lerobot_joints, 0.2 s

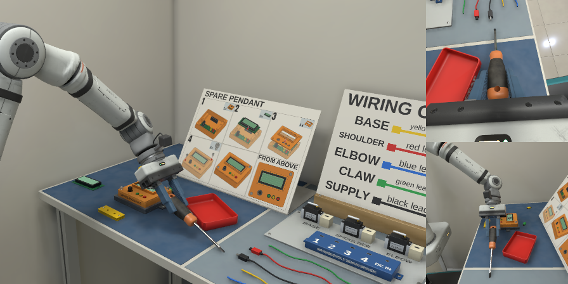R joints 4 19 113 -49 61 -57, 510 -182 68, -7 -66 -75, -99 11 -1, 31. Torso joints 370. Camera -247 -787 566, 79 52 -32, 56 -83 2
{"j1.pos": 4.2, "j2.pos": 19.2, "j3.pos": 113.0, "j4.pos": -49.4, "j5.pos": 60.9, "j6.pos": -57.4, "grip.pos": 28, "t1.pos": 370.0}

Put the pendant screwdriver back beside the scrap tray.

{"j1.pos": 3.6, "j2.pos": 22.1, "j3.pos": 114.2, "j4.pos": -49.0, "j5.pos": 58.0, "j6.pos": -54.8, "grip.pos": 20, "t1.pos": 369.9}
